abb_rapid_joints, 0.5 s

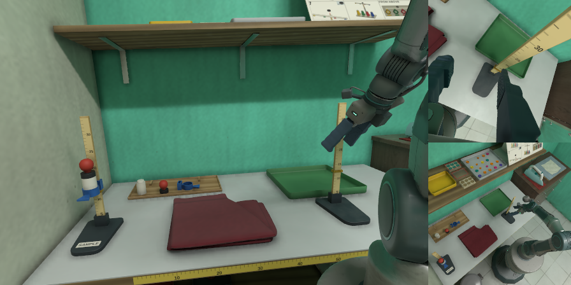R joints 47 -14 139 40 30 100, 358 -234 1041, 57 -14 -81, -1 -99 16, 80. Torso joints 96. Base. Camera -111 369 1196, 92 -34 -21, -35 -93 -4
MoveAbsJ [47.0,-13.6,138.7,40.3,29.8,99.8], vmax, fine, tool0;
g_MoveTo 79.9;
Set_torso [96.4];
Set_base [0.0,0.0,0.0];

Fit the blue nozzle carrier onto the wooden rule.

MoveAbsJ [31.2,-12.8,133.9,13.3,32.4,100.1], vmax, fine, tool0;
